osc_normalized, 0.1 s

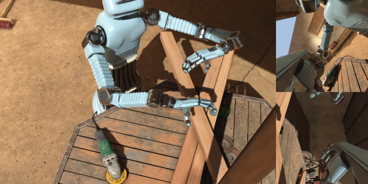R 744 34 1061, 73 3 -69, 12 98 17, 103, tips 16 29 126, 25 148 127, 6 149 127, -11 149 122, -28 152 106. L 505 195 1054, 27 -35 -90, 40 89 -22, 102, tips 16 -30 126, 25 -148 127, 6 -148 127, -11 -149 122, -28 -152 106. Camera 1103 -546 2201, -46 30 -83, 53 85 1

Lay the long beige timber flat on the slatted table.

[0.004, 0.077, -0.011, 0.033, 0.109, -0.003, -0.90, 0.000, 0.000, 0.000, 0.000, 0.000, 0.000, 0.000, 0.000, 0.000, 0.000, 0.000, 0.000, 0.000, 0.000, 0.000, 0.000, 0.000, 0.000, 0.000, 0.000, 0.000, -0.89, 0.000, 0.000, 0.000, 0.000, 0.000, 0.000, 0.000, 0.000, 0.000, 0.000, 0.000, 0.000, 0.000, 0.000, 0.000]
